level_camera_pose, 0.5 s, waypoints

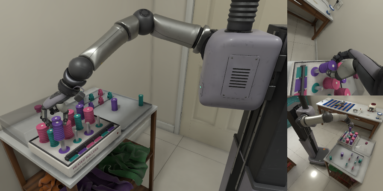R -278 354 501, 0 100 0, -98 0 -20, 25, tips 13 20 104, 21 58 105, 5 58 105, -8 36 47. Base. Camera 521, 0 45 89, 100 -1 0
R430588375500600500402500480025t500500500i500500500m500500500r500500500 B500500500

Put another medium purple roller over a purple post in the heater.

R430590375503600507402504481010t502516495i498491498m500493498r500499501
